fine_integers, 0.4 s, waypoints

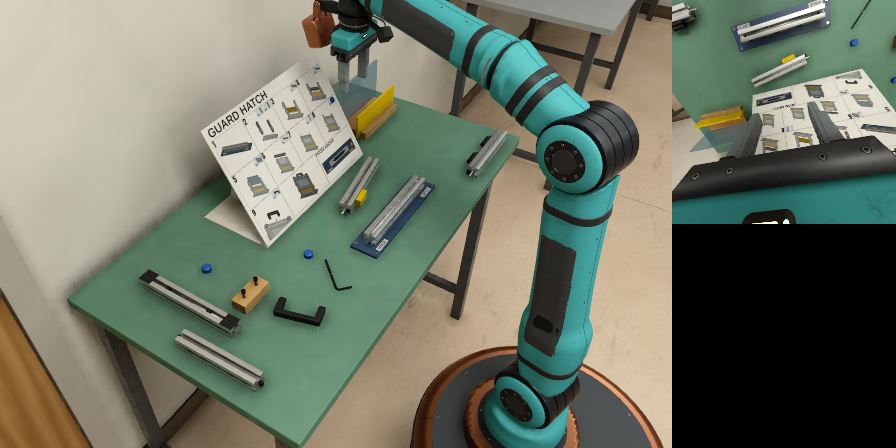R 650 -159 314, 0 0 -100, -2 100 0, 64. Camera 17 824 977, 41 -60 -68, -82 -57 0
64961,-15948,31370,-285,31371,59,6383

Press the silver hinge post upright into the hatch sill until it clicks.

58439,-25591,24345,-6712,29183,533,5617
